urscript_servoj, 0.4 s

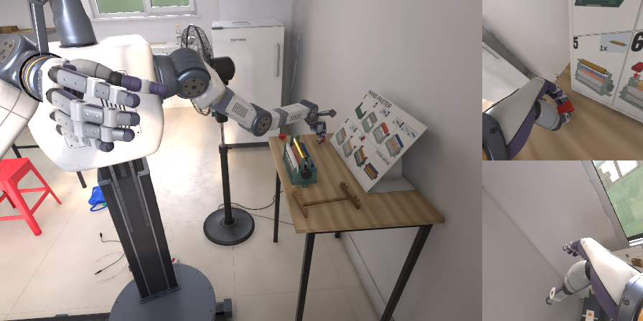R joints 70 13 -50 132 13 -90 125, 473 84 581, 42 88 -22, 91 -38 19, 96, tips 15 -12 123, 21 106 124, 4 106 125, -13 107 122, -28 104 102. L joints -24 42 114 37 1 -43 25, -169 884 35, 11 15 -98, 61 -79 -5, 18, tips 15 -31 124, 24 -64 125, 6 -63 125, -10 -40 62, -21 -39 56. Torso joints 751. Camera 798 62 685, -78 32 -53, 40 92 -3
servoj([1.2154, 0.2182, -0.8796, 2.3124, 0.2230, -1.5738, 2.1793]) # right
rq_move(0) # right
set_thumb([0.015, -0.012, 0.123]) # right
set_index([0.021, 0.106, 0.124]) # right
set_middle([0.004, 0.106, 0.125]) # right
set_ring([-0.013, 0.107, 0.122]) # right
set_little([-0.028, 0.104, 0.102]) # right
servoj([-0.4152, 0.7271, 1.9900, 0.6496, 0.0115, -0.7512, 0.4396]) # left
rq_move(208) # left
set_thumb([0.015, -0.031, 0.124]) # left
set_index([0.024, -0.064, 0.125]) # left
set_middle([0.006, -0.063, 0.125]) # left
set_ring([-0.010, -0.040, 0.062]) # left
set_little([-0.021, -0.039, 0.056]) # left
set_torso([0.751])

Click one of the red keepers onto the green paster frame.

servoj([1.2145, 0.2192, -0.8793, 2.3117, 0.2232, -1.5719, 2.1790]) # right
servoj([-0.3203, 0.6053, 1.9612, 1.1228, -0.0912, -1.0978, 0.5346]) # left
rq_move(247) # left
set_thumb([0.020, -0.067, 0.106]) # left
set_index([0.021, -0.044, 0.117]) # left
set_middle([0.005, -0.044, 0.116]) # left
set_ring([-0.010, -0.041, 0.057]) # left
set_little([-0.021, -0.040, 0.052]) # left
